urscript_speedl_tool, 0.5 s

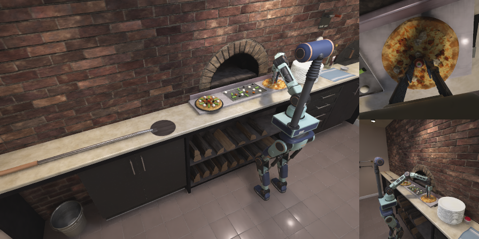R 969 988 1942, 0 100 -1, 92 0 39, 35. Base. Camera 1030, -3 60 80, 100 5 0

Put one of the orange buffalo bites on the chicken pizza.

speedl(in_tool([-0.021, -0.120, -0.084, 0.00, 0.01, -0.37]), a=5)
rq_move(196)
set_base([0.000, 0.000, 0.000])
